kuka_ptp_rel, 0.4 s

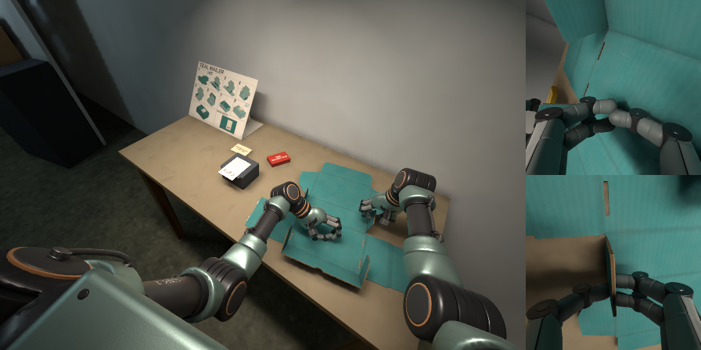R joints 49 -9 42 2 -80 -85, 684 -114 41, 18 15 -97, -3 99 15, 0, tips 0 -11 130, 12 6 131, -12 6 131. L joints 24 -9 66 41 -82 -65, 560 -18 22, 9 -76 -64, -37 57 -73, 0, tips 0 4 128, 12 -4 131, -12 -4 130. Torso joints 779. Base. Camera 123 36 693, 63 30 -71, 43 -90 0

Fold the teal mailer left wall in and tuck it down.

R: PTP_REL {A1 -11.86, A2 0.61, A3 22.47, A4 4.53, A5 -6.65, A6 -2.10}
R: SET_thumb({thumb_x 0.0, thumb_y 7.3, thumb_z -5.0})
R: SET_index({index_x 0.0, index_y -5.7, index_z -3.4})
R: SET_middle({middle_x 0.0, middle_y -5.7, middle_z -3.4})
L: PTP_REL {A1 -0.14, A2 0.03, A3 0.23, A4 0.04, A5 -0.07, A6 0.02}
